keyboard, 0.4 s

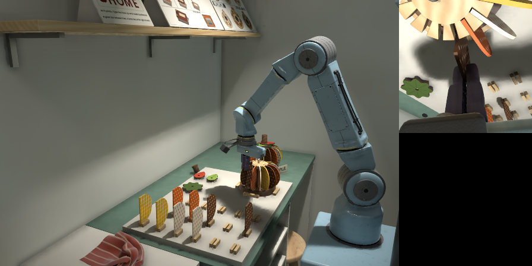R 168 450 1198, 0 100 1, 66 1 -76, 2. Base. Camera 581, 0 26 97, 100 0 0

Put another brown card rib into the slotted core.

> d7 f1 w6 x2
